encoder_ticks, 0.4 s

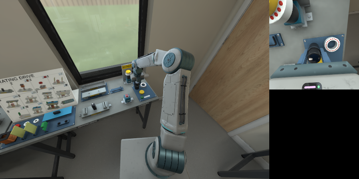R joints 16 40 36 92 -28 56 -166, 609 83 849, 2 0 -100, 27 -96 1, 42. Torso joints 418. Base. Camera 3 145 1430, 69 -5 -73, -7 -100 0
2227,2506,2456,3099,1730,2680,159,42,418,0,0,2048

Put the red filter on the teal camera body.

2275,2481,2540,3117,1707,2721,147,32,418,0,0,2048
